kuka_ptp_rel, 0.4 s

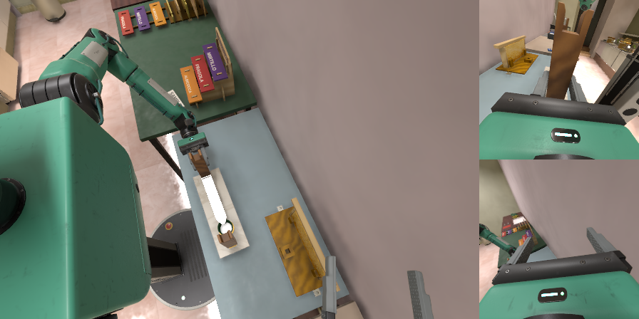R joints 15 64 -2 128 -63 37 -35, 507 -233 591, 48 88 -7, 88 -48 1, 110. L joints -2 70 -57 108 -14 50 -143, 273 221 180, 5 -100 -8, -100 -5 0, 40. Torso joints 829. Camera 339 -165 984, 9 41 -91, 95 -32 -5

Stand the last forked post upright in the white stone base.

R: PTP_REL {A1 0.05, A2 0.01, A3 -0.02, A4 -0.01, A5 0.00, A6 0.01, A7 0.03}
L: PTP_REL {A1 -0.06, A2 0.36, A3 0.23, A4 0.55, A5 0.08, A6 -0.20, A7 0.22}
L: GRIP(30.5)
